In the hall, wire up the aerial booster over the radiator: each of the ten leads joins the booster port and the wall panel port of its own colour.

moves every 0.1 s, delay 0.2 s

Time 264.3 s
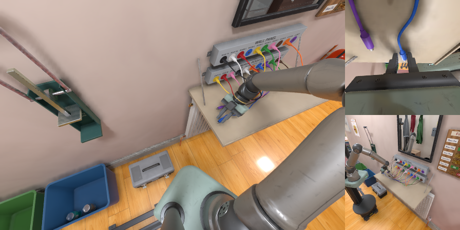C558 R562651334458586472557500418021e584541282

hold
hold
hold
hold
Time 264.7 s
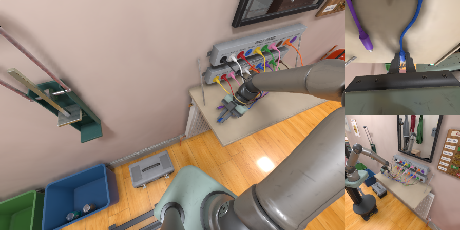C558 R562651334458586472557500418011e584541283

hold
R503498494500501500500
R507494487500502500500
R514489480501505500500
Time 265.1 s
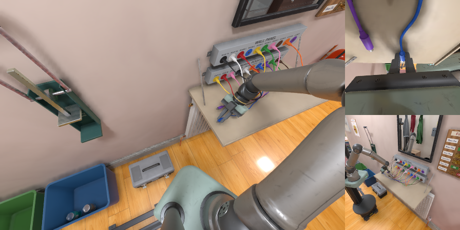C558 R563651333458586472556500417011e584540281

R520487476500508500500
R529485474500511500500
R537484476500514500500
R542483479500516500500
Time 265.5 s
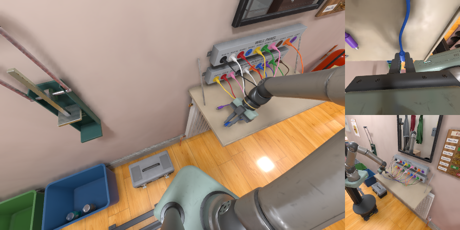C558 R572645323455587477546501411011e584534270

R543484484500517500500
R542484491500518500500
R540484497500518500500
R537484503501518500500
